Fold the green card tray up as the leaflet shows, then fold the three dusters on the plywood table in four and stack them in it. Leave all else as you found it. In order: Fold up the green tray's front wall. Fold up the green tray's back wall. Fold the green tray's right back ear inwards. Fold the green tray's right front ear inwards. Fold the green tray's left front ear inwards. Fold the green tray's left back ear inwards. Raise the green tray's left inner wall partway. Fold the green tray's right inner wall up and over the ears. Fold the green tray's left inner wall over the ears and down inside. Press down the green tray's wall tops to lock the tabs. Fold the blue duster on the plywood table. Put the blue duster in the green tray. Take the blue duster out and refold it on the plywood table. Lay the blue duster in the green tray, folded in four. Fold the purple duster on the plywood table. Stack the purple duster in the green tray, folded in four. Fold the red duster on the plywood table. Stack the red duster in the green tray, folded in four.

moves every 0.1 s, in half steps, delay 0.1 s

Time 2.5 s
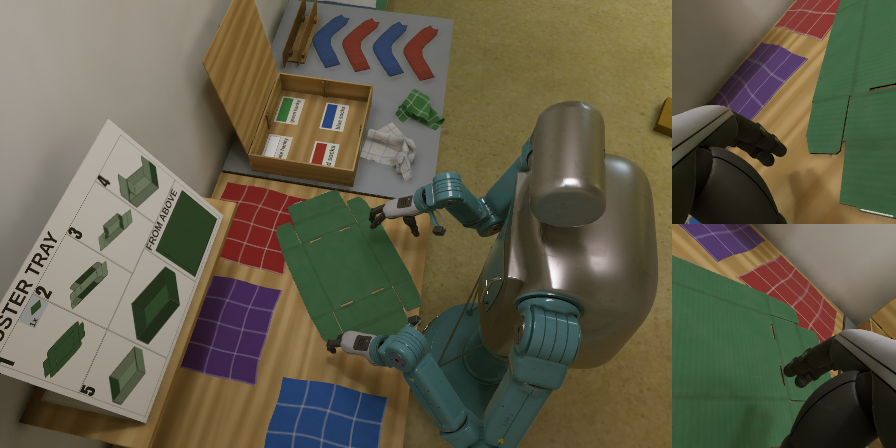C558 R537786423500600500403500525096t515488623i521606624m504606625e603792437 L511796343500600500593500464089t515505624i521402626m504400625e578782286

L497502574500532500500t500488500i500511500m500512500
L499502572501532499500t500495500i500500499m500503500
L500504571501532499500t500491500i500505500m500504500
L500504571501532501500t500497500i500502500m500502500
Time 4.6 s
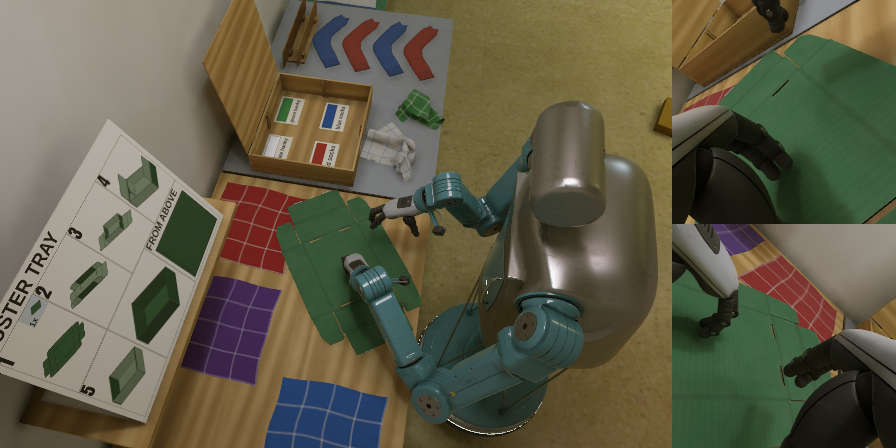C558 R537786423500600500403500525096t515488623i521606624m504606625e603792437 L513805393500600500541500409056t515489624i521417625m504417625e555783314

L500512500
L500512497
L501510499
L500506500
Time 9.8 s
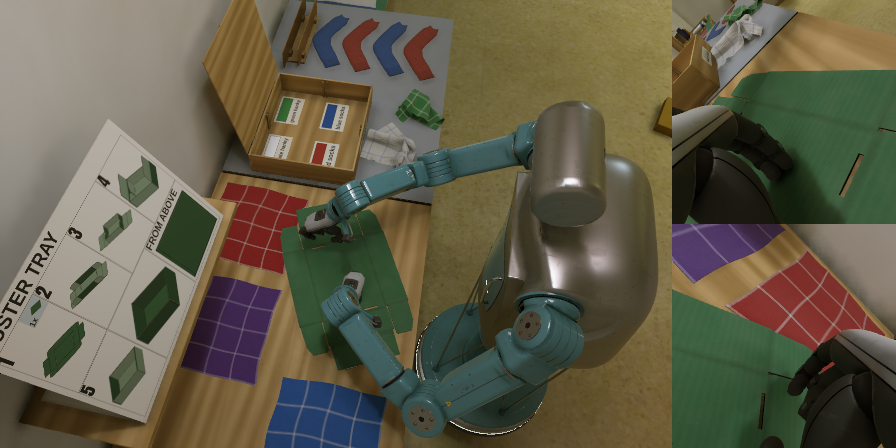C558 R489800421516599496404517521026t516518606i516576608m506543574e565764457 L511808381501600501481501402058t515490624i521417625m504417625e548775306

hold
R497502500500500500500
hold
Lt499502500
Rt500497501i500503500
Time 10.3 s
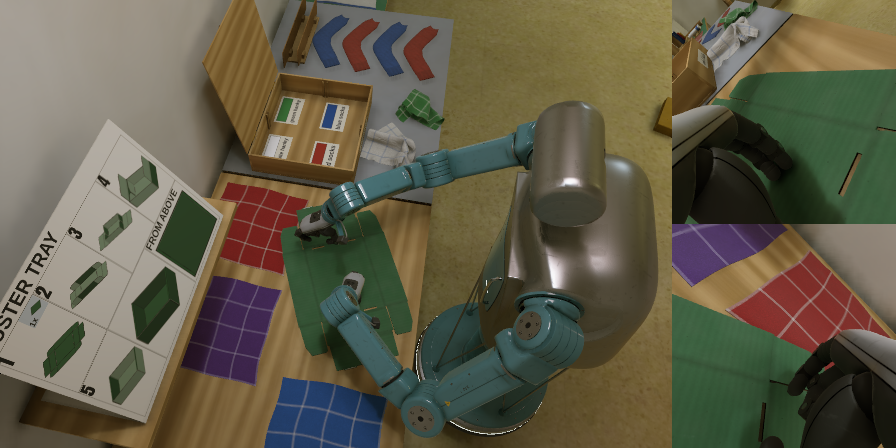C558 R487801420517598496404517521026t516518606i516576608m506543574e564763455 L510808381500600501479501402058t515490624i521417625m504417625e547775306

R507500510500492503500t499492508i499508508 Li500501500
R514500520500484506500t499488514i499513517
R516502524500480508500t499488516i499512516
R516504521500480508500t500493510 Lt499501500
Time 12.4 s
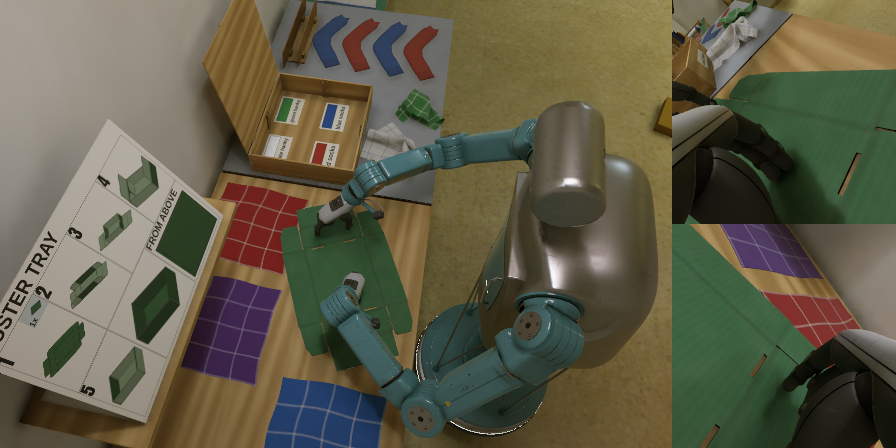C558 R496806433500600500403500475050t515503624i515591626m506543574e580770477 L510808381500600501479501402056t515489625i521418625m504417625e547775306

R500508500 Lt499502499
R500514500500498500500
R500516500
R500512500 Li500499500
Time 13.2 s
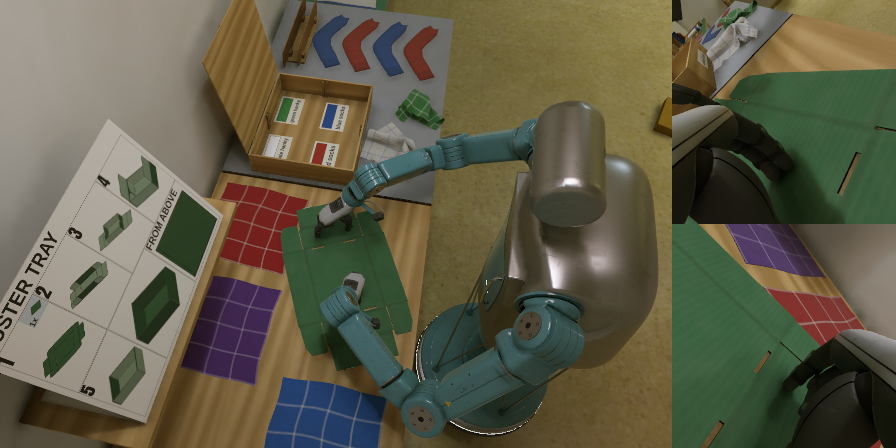C558 R496808433499600500403500475050t515503624i515591626m506543574e581771477 L510808381500600501479501402057t515489624i521417625m504417625e547775306

R517504503501508499500i501499499 L499504499
R521504504501510499500 L496504499
R521504504500512500500t501500500
R524504504500512500500 Lt499502501
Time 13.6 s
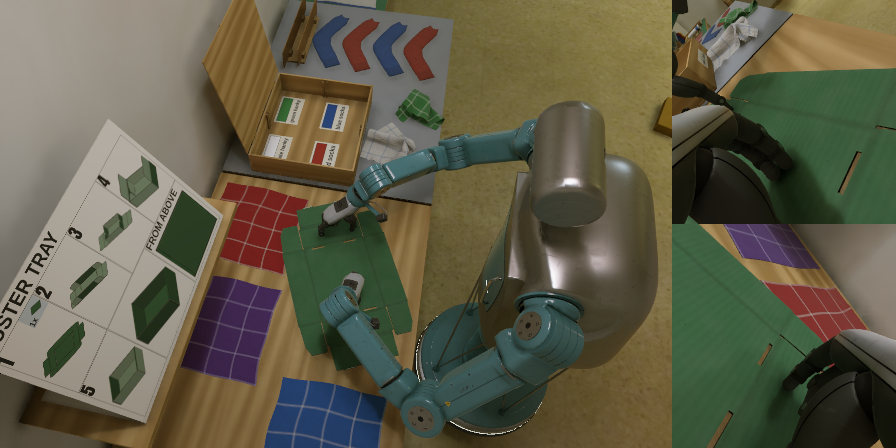C558 R499808434500600500402500481049t515503624i516590625m506543574e583773477 L510808381500600501479501402057t515489624i521417625m504417625e547775306

R525504503500512500500t501499500i500500501 L496504499
R528504503500514500500
R528504503500514500500 L496504499
R530504501501514499500e517508506 L496506499
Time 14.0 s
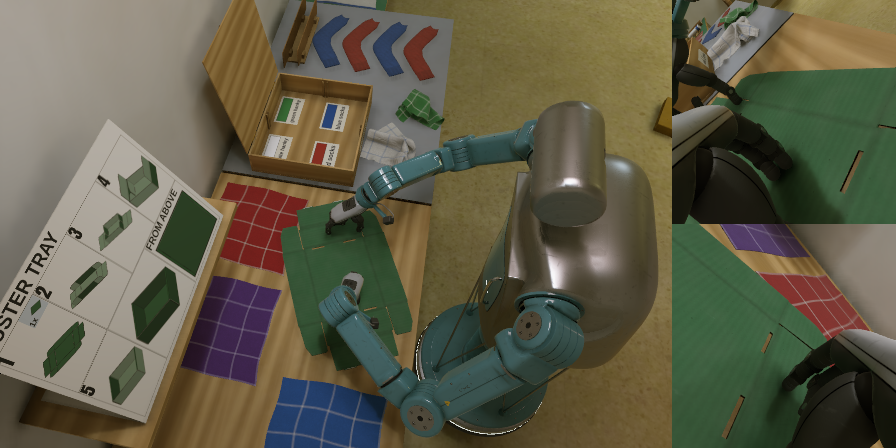C558 R505808434500600500400500490048t515504624i516591626m506543574e587775478 L510808381500600501479501402057t516489625i521417625m504417625e547775306

R528504500501514499500e517508506 L496506499t497503500
R530504499500514500500t500499500i499499500e517510503 L496506499
R530504499500514500500 L496506499
R530504499501516499500 L494506500
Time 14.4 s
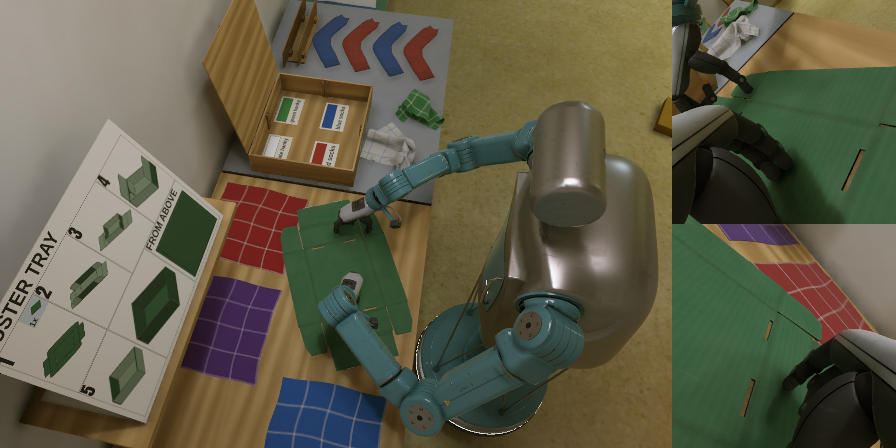C558 R511808434499600500400499500049t515503624i515591626m506543574e590777479 L509808381500600501479501402057t517489625i521417625m504417625e547775306

R528504497501516499500t500498500 Lt496502499
R527504496500514500500 L494506497
R527504496500512500500 Lt496501499
R525504497500512500500 L496504499t496501500
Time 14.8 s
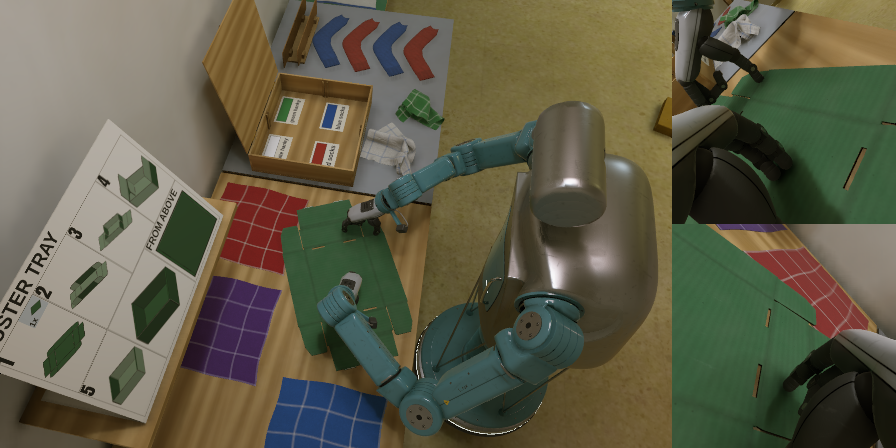C558 R516808434499600500401499511050t515503624i515591626m506543574e594779478 L509808381500600500479501402058t516490624i521417625m504417625e546775307

R523504494499512499500 L494504500i500501500
R520504494500512500500i501500500 Lt497500500
R518504496501510499500t501500500
R516504496501506499500t501505500i501495500m500500499
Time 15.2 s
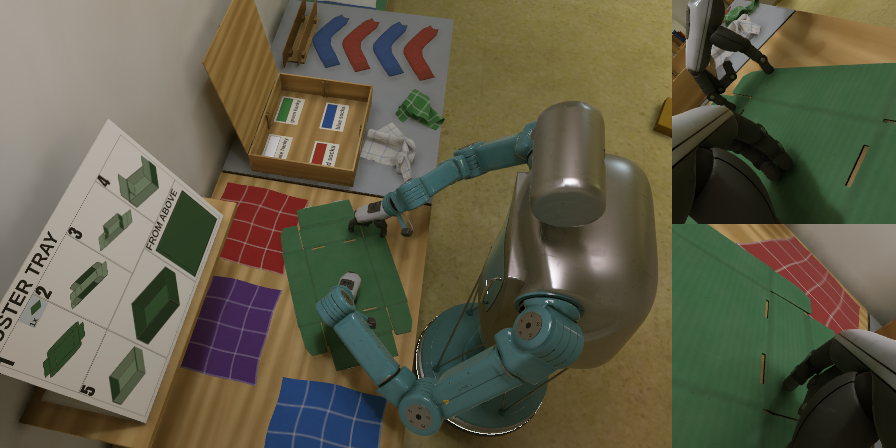C558 R520808433499600500402499518050t515502624i515591625m506543574e596781477 L508808381500600501479501402059t515491624i521417625m504417625e546774307

R508504497500504500500t500509500i500491500m500500497 Lt497499500
R504504499t500507500
Rt501504500i500497500m500500497 Lt498499500
Rt501500500i500501500m500500497 L497504500t498498500
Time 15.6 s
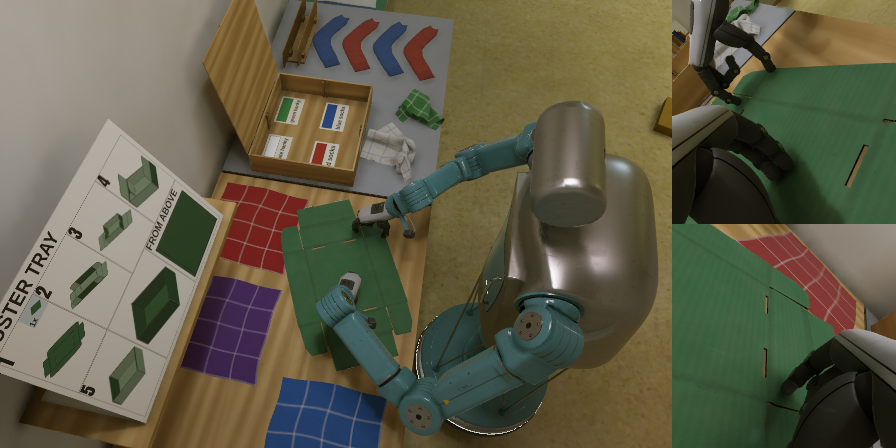C558 R523808432500600500402500522042t515508624i515585625m506543571e597782476 L508808381500600501479501402058t514491624i521417625m504417625e546774307

Rt500499500i500502500m500500497
R501500499500498500500t501506500i501495500
R504490496501494501500t501516499i501485499m500500498
R506484492500488503500t502526497i502475497m500501498 Lt499498500
R507488490501484504500t502522496i502479496m500500497
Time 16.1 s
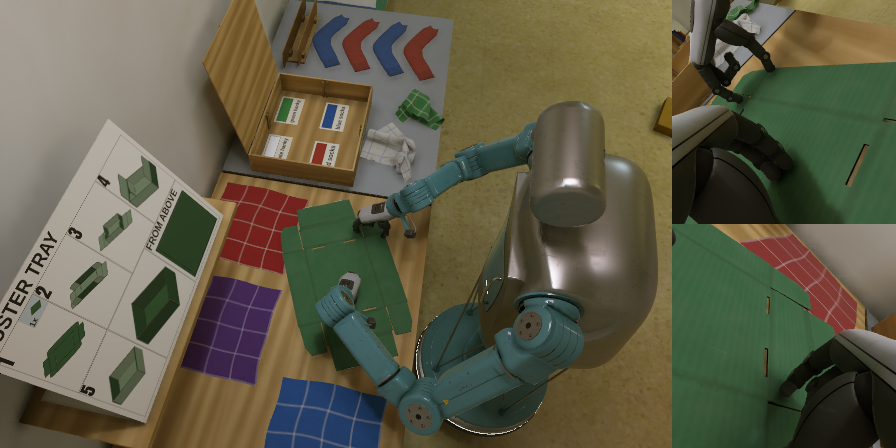C558 R523807432499600500402499520034t515513624i516580625m506543568e597782477 L508808381500600500479501402058t514490624i521417625m504417625e546774307

R511496486500482506500t501513497i501489498m500500497
R516500479500482506500t499477498i498521494m500499508 Lt499497500
R520500475500480506500t498478493i498518486
R521500473500478506500t499486486i499512486
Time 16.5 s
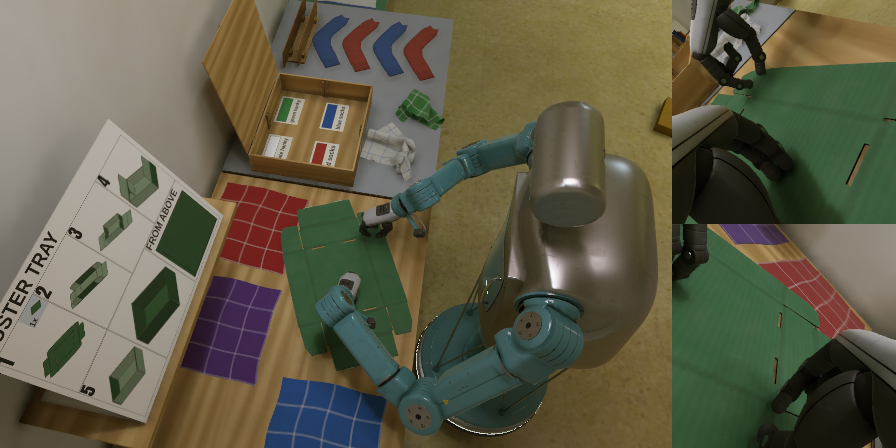C558 R525806429496600500400496509004t517533621i517561622m506544565e599782479 L508808381500600500479501402058t515490624i521417625m504417625e546774307

R523502472500478506500t500501486i499503492m500501502
R521502470499480504500t500501492i500499497
R516502479499484504500t500502497
Rt500506499i501493498m500500499
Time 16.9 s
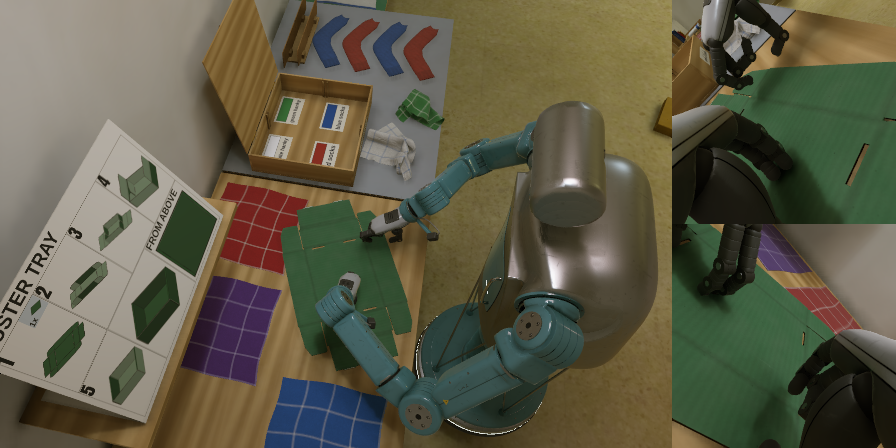C558 R529806424492600500401492493029t516517608i516577609m506543574e602782480 L508808381500600500479501402058t515490624i521417625m504417625e546774307

Rt500501499i500499500m500500501 Lt499497500
Rm500500501
R500500500t500499500m500500501 L500500500500500500500t500496500
hold
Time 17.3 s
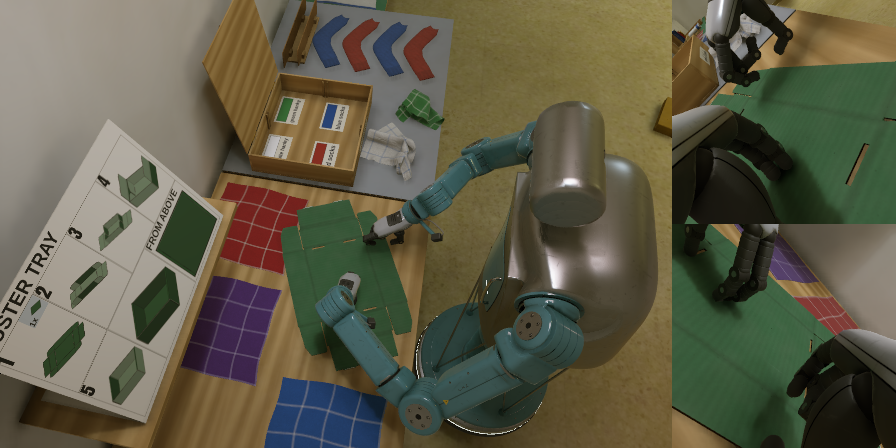C558 R531806421490600499401490488025t516519606i516574607m506543575e603782481 L508808381500600500479501402057t515490624i521417625m504417625e546774307

Rm500500499
Lt500501500
hold
R501502499500498503500 Lt501502500
R506508492499490507500 L500502500t501502500
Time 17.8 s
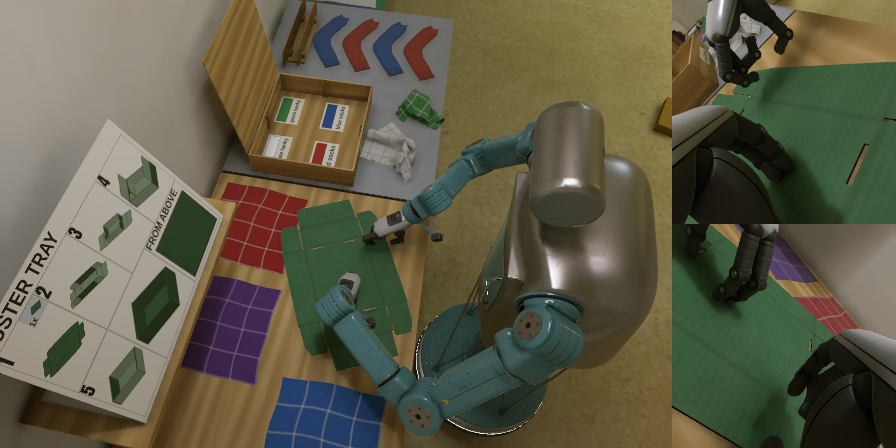C558 R531806421490599499401490488026t516519607i516575608m506544574e603782481 L508808381500600500479500402055t515487624i521417625m504417625e546774307

R511512486497484511500 Lt501503500
R511514489497482514500 L500502500
R508514491499486513500
R504514496499492507500
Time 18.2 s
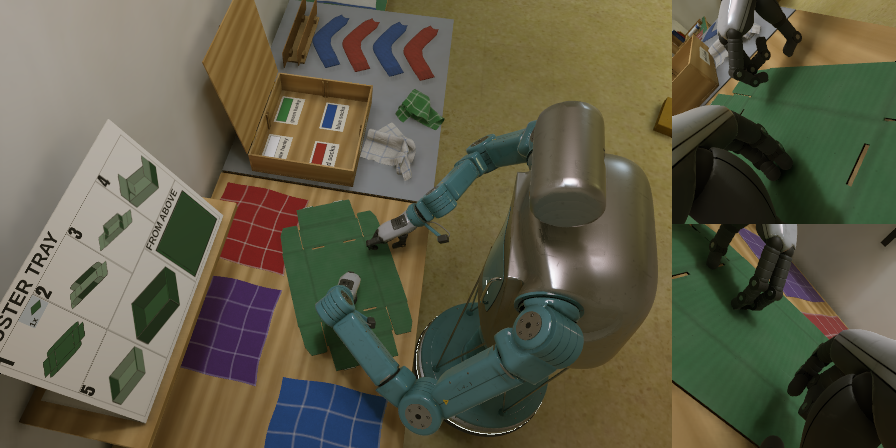C558 R532808419482598496404482478026t516519607i516575608m506543574e607782483 L508808381500600500479500402056t515489624i521417625m504417625e546774307

R501514499499496504500 L500504500
R499512501
R500510500
R500506500
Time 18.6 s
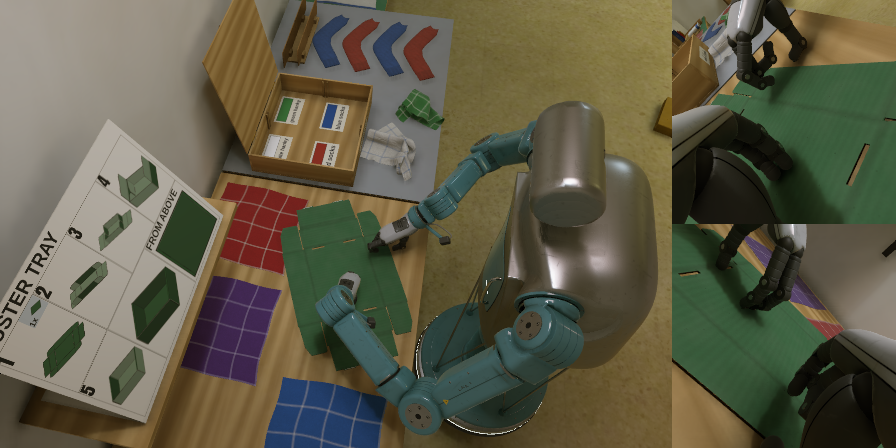C558 R532811419479598495405479475026t516519607i516575608m506543574e610782484 L508808381500600500479500402057t515489624i521417625m504417625e546774307

hold
hold
R500502500 Li500499500
R500504500
Lt500502500
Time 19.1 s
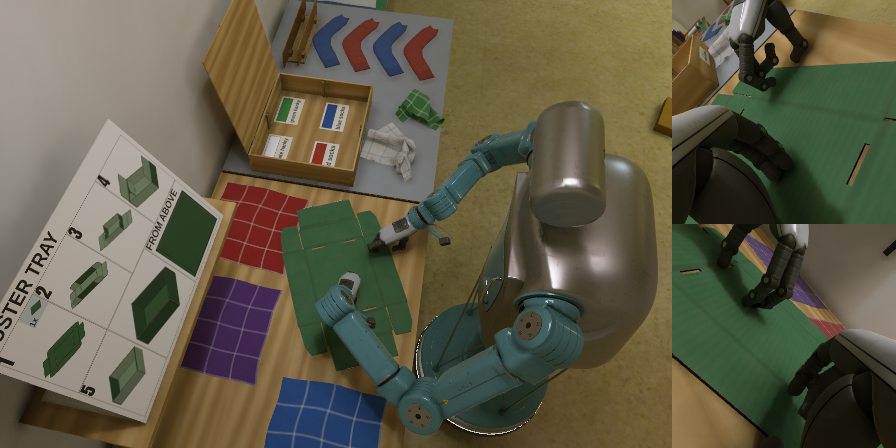C558 R533811419479598495405479475026t516519607i516575608m506543574e610782484 L508808381500600500479500402057t515489624i521417625m504417625e546774307

Lt500502501
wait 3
R500502500
hold
hold
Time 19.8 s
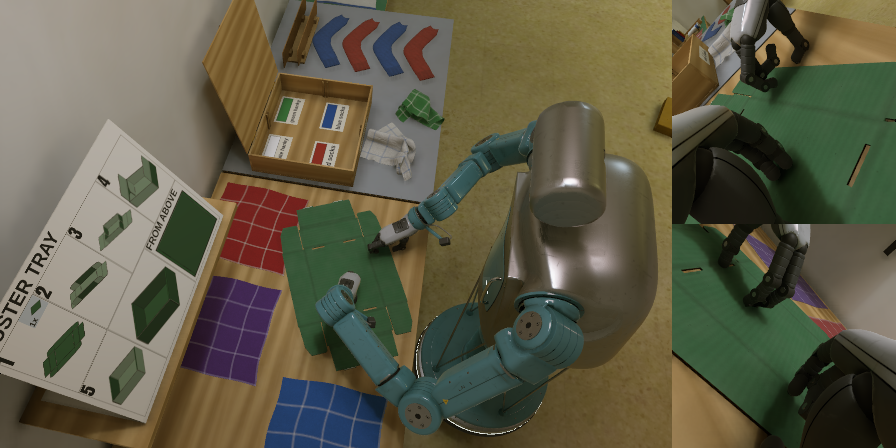C558 R533812419479598495405479475025t516519606i516575608m506543574e611782484 L508808381500600500479500402057t515489625i521417625m504417625e546774307

R499504501t500499500 Lt500502499
R497506500
hold
Li500501500
hold
Lt499501500
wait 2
R494504500
R490504499
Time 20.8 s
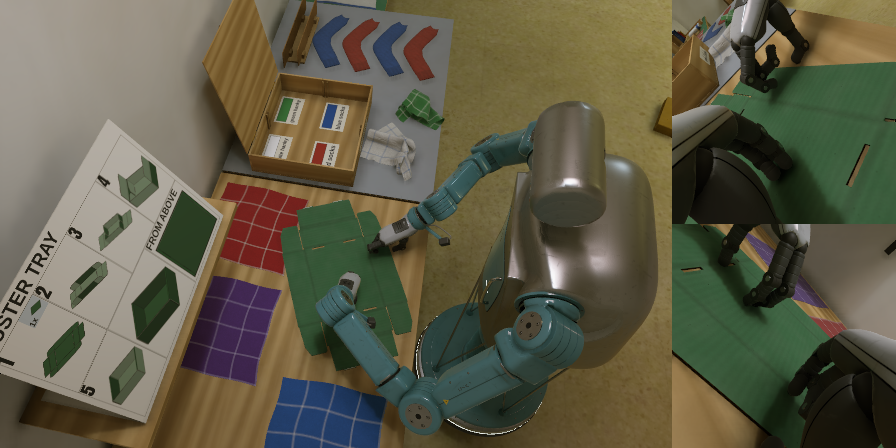C558 R532812419480598495405479475026t516519606i516575608m506543574e610782484 L508808381500600500479501402058t515490624i521417625m504417625e546774307

R489504497 L499504499
R490504496t501499501
R492504497
R492504497 Lt500500501
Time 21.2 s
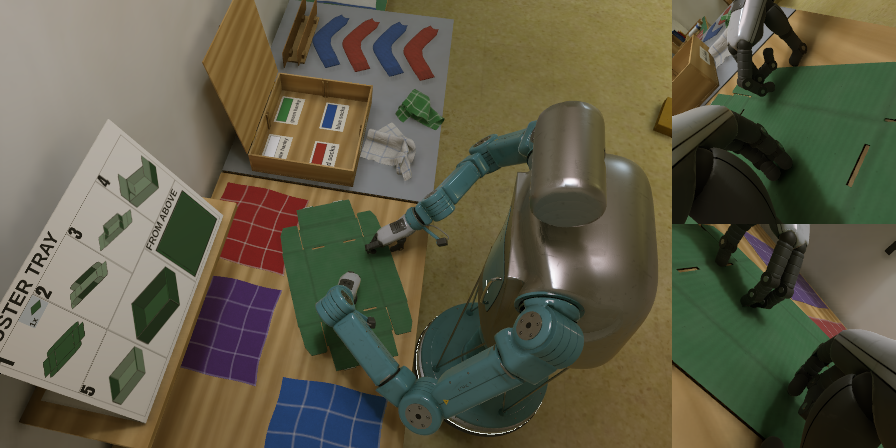C558 R531812418480598495405479475026t516518606i516575608m506543574e609782483 L508808381500600500479500402058t515490624i521417625m504417625e546774307

R492504497t501500500
R492504497
R494504497500500500500t501501500 Lt500499500
R496504499
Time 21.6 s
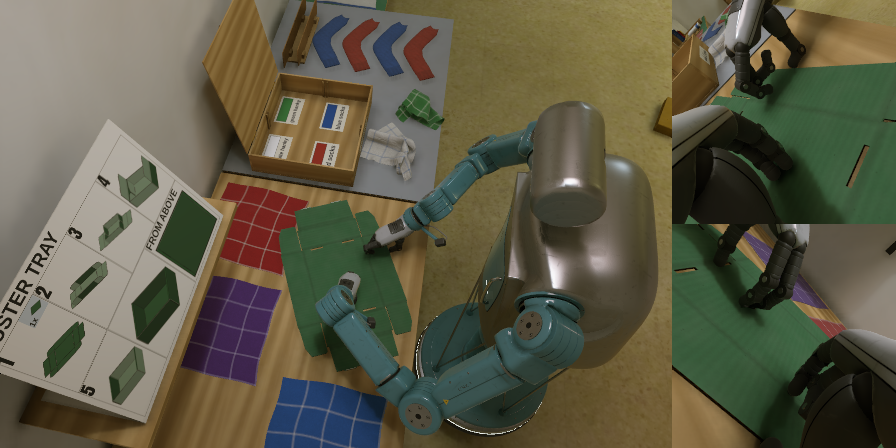C558 R530812418480598495405479475027t516518607i516575608m506543574e608782483 L508808381500600500479500402058t515491625i521418625m504417625e546774307

Lt500500499
Lt500496500i500503500m500501500
Lt501491500i500506500m500503500
R497502500t500501500 Lt501492500i500505500
R496500499 Lt501494500i500502500m500501500
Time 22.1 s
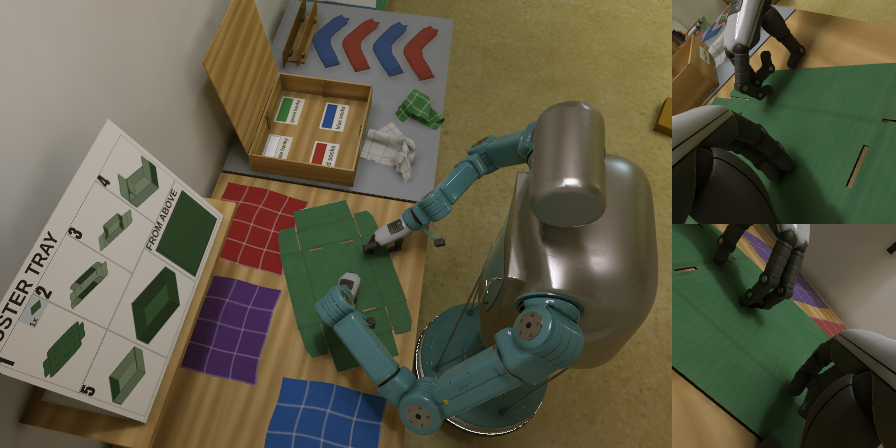C558 R529812418480598495405480475027t516518607i516575608m506543574e608782483 L508808381500600500479500402056t515490625i521419625m504418625e546774307

R496498499 Li500499500m500499500
R496496499 Lt500498500i500498500
R497494497t500502500 Lt500499500i500497500
R497492497 Lt500500499m500499500
